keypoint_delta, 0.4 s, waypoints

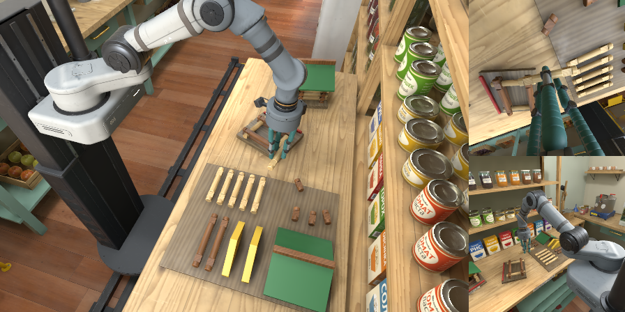R 137 720 625, 0 100 0, 1 0 -100, 30. Base. Camera 814, 0 76 65, 100 1 0

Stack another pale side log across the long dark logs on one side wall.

R522507585507501492493501509 B500500500
